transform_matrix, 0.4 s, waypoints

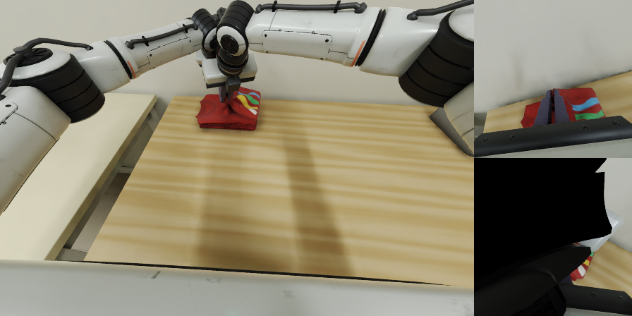R 631 70 128, 51 19 -84, 35 -94 0, 8. L 772 71 128, 67 -10 -73, -15 -99 0, 8. Base. Head 3 53. Camera 144 4 436, 60 3 -80, 5 -100 0
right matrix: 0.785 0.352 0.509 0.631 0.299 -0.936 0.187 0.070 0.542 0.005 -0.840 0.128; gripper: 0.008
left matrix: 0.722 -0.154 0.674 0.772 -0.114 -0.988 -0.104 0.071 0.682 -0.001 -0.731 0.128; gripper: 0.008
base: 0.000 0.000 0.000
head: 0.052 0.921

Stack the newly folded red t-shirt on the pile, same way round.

right matrix: 0.790 0.351 0.502 0.631 0.295 -0.936 0.191 0.096 0.537 -0.003 -0.844 0.100; gripper: 0.005
left matrix: 0.741 -0.138 0.658 0.773 -0.100 -0.990 -0.095 0.095 0.664 0.005 -0.747 0.101; gripper: 0.005
head: 0.053 0.919
